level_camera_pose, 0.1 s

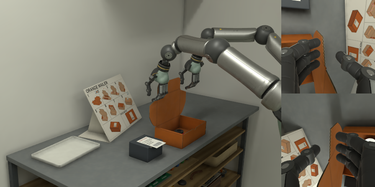R 264 466 1901, -27 94 21, 74 35 -57, 28, tips 0 -24 145, 23 22 146, 0 22 146, -23 22 146. L 70 466 1650, -28 94 20, -75 -34 57, 28, tips 0 23 145, 23 -22 147, 0 -22 147, -23 -22 147. Base. Camera 721, 1 27 96, 100 -2 0
R566616725473594521574535443028t500500500i500500500m500500500r500500500 L517616663472594520425466557028t500500500i500500500m500500500r500500500 B500500500

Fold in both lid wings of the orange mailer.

R566620725473594521574535443027t500501500i500499500m500499500r500498500 L518620663472594520425465556024t500498500i500502500m500503500r500502500
